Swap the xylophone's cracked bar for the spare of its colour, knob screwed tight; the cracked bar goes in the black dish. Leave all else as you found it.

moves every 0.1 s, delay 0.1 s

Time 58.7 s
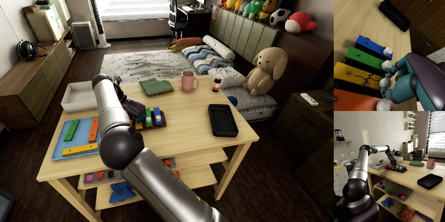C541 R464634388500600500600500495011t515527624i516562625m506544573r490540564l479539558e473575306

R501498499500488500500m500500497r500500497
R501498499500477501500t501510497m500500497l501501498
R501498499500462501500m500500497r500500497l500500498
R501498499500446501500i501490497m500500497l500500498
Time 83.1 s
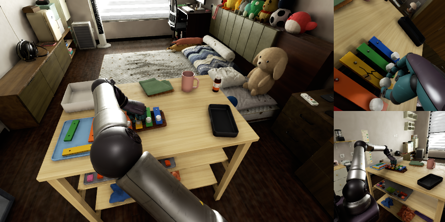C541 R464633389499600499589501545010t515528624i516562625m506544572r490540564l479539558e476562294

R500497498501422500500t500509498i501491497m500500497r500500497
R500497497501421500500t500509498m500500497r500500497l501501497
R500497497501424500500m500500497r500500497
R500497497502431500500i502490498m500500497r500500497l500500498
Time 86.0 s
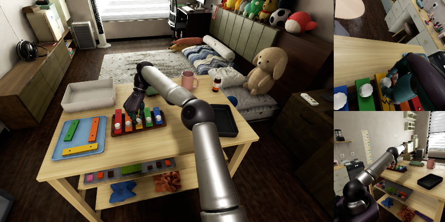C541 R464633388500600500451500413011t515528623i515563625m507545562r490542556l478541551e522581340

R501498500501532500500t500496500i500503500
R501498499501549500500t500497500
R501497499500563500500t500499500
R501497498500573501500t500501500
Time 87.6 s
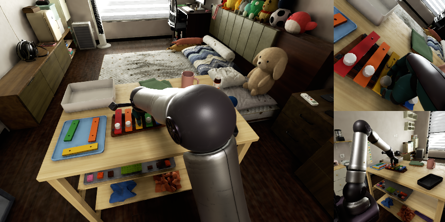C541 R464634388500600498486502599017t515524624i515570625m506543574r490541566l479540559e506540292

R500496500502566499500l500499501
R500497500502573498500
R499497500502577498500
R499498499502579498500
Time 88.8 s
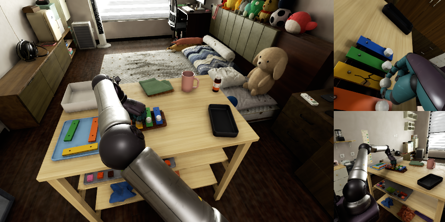C541 R465633388500600500600500506012t515526624i515563625m506544574r490540566l478539560e474571303

R500497499500447500500t500501500i500497499m500500501
R501497498500434500500t500505499i501493498m500500498r500500498l501501498
R501497498500426500500t500509498i502489497m500500497r500500497
R500498498500423500500m500500497l501501497
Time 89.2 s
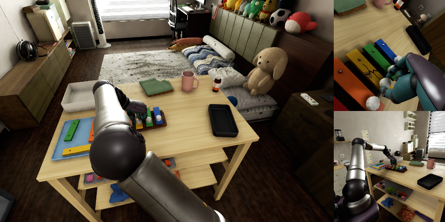C541 R465633389499600499579501561010t516528624i516562625m507544573r490540564l479540558e479556291

R500498497501421500500t500511497i501490497m500500497r500500497
R500498497501424500500i501489497m500500497r500500497l500500498
R500498497502430500500m500500497l500500498
R500497497502437500500m500500497r500500497l500500498
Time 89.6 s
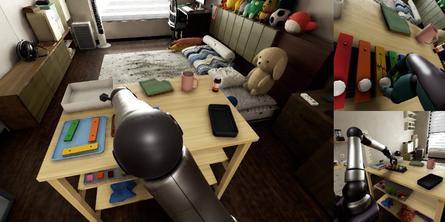C541 R464633388500600498511502599009t516529624i515562625m507544569r490540561l479540555e497542288

R501497498502443501500t500509498m500500497l500501498
R501497498501446501500
R502497499501448501500t500508498m500500497r500501497l500501498
R502497499501447501500
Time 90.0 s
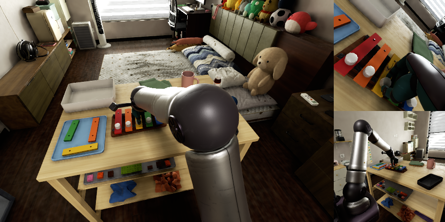C541 R464633388501600499454502589009t516530624i515563626m507544566r490540559l478541553e517539297

R502497499500442501500
R502497499500436502500m500501498r500501499l500501498
R502497500500430502500e553540559
R502497500500426503500
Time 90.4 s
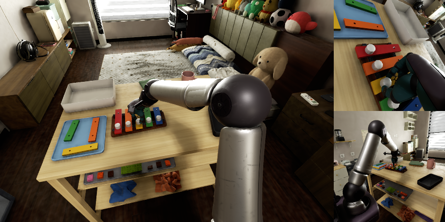C541 R464633388503600500410502544009t515529624i515562625m507545563r490541557l478542551e535545312

R502498500500423503500r500502499
R503498500499421503500
R504499501499421502500
R504499500499423501500t502510498
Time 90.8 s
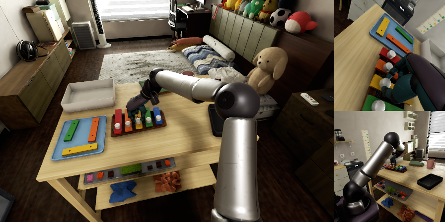C541 R463632388501600501406501465010t515528624i515561625m507545563r490543556l478542550e538563330

R504500500499432500500
R504500499498444500500
R503500499498463499500
hold
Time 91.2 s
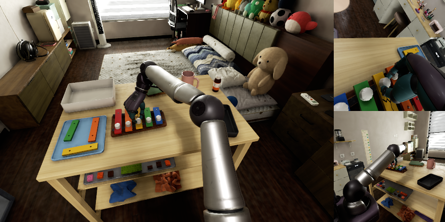C541 R464632388499600500446500416010t516529624i515561625m507545563r490543556l478542550e524579339

hold
hold
R502499500500499500500
hold
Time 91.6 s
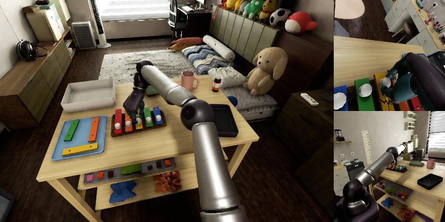C541 R464632388500600500452500412010t516529624i515562625m507545563r490543556l478542550e521581340

hold
hold
R502498499
hold
hold
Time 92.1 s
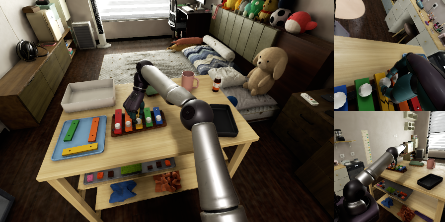C541 R464632388500600500453500412009t516529624i515562625m507545563r490543556l478542550e521581340

R502498500
hold
hold
hold
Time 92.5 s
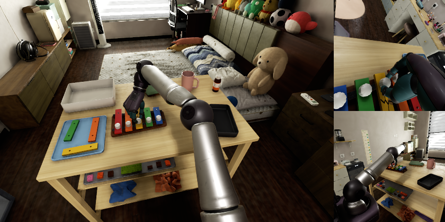C541 R464632388500600500452500412010t516529624i515562625m507545563r490543556l478542550e521581340

hold
R501501499500502500500t500507498i502490497
R501502499500506500500t500503499i501496499
R501503499500517500500t500499500i500501500
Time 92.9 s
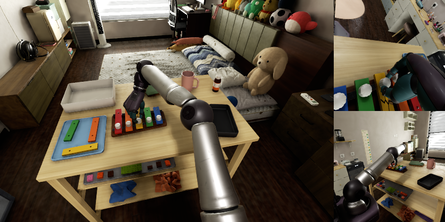C541 R464632388500600500451500413010t516528624i516562625m507545563r490543556l478542550e521581340

R502502499501531500500t500497500i499503500
R502501499501549500500t500495500i499505500
R501499499501563500500t500495500i500507500m500501503r500499502l500499501
R501498498500573501500t499498500i500505500m500500505r500498506l501498505
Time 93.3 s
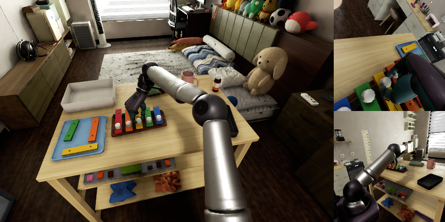C541 R464633388501600500420501440017t516524624i515567626m507545564r490543556l478542551e533570335

R501498498500577501500m500500506r500498504l501497505
R502499498500579501500t499501500m499500506r500499507l501498506
R502500499500578501500t500505500i500494500m499499507r500499506l500499505
R503500499501569501500i500494500
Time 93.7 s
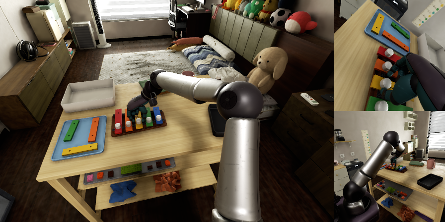C541 R464633388502600499401502516018t515525624i515569626m506545571r490541564l479539558e539552320

R503499500501555501500t500504500i500494500m500499503
R503497500502533501500t500504500i500496500
R502496500502511501500i500498499
R501496500501490501500t499500500i500497499
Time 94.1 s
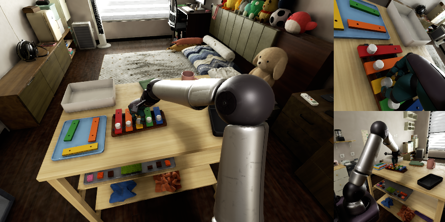C541 R464633388500600500419501558011t516529624i515565626m506544574r490540566l478539559e533543309

R501498499500472500500t500504499i501492498m500500499r500500499l501500499
R501499499500454500500t501509497i502489497m500500497r500500497l501500497
R501499499500440500500t501510497i502489497
R501498500500430501500t501511497i502489497m500500497r500500497
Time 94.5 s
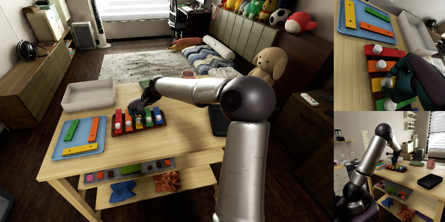C541 R464633388501600500403501523009t515529624i516562625m506544572r490540564l479539557e539550318

R501498500500426502500m500500497r500500497l501501497
R502498500499424502500m500500497
R502499499499425501500i501490497m500500497r500500497
R502499499499432500500t501511497m500500497r499500497l500500498
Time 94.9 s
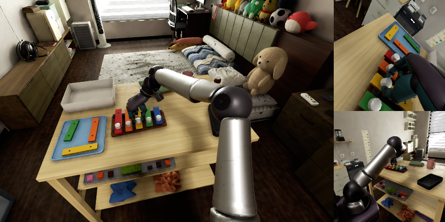C541 R464632388500600501415500448009t515529624i516562625m506544569r491540561l480540554e536568334

R501499499499443500500
R501499498499461500500m500500497r500501497l500500498
R501499498
Rm500500497r500501498l500501499
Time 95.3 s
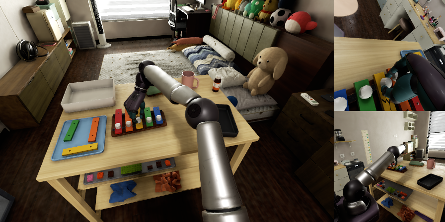C541 R464632388499600500448500415009t516529624i516562625m506544566r490541558l479540552e525580340

R501499498500497499500
hold
Rm500501499r499502499l500501499
hold
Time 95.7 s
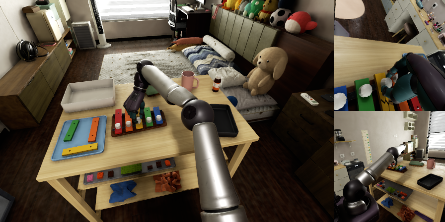C541 R464632388500600500452500412009t516529624i516562625m506545563r490542556l478541551e521582340

hold
hold
R500499499
hold
hold
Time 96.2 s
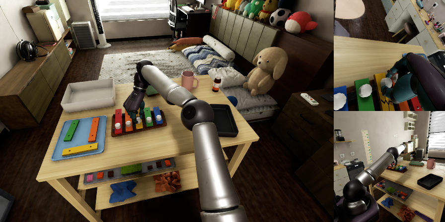C541 R464632388500600500452500412009t516529624i516562625m506545563r490543556l478542551e521582340

hold
R501492499500502500500
R501485498500505500500
R501478496501512500500
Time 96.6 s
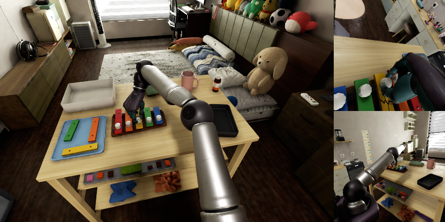C541 R464631388500600500451500413009t516529624i516562625m506545563r490543556l478542551e521581340

R503476491501518500500
R505480479500522500500
R508487467500525501500
R510493456500526501500
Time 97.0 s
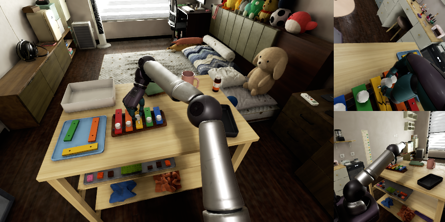C541 R464625385501600500437500422009t516529624i516562625m506545563r490543556l478542551e531570335

R511498450500526501500
R511505449500525500500t502511497i501490497
R510514452499523500500e528458456
R509527464499518500500
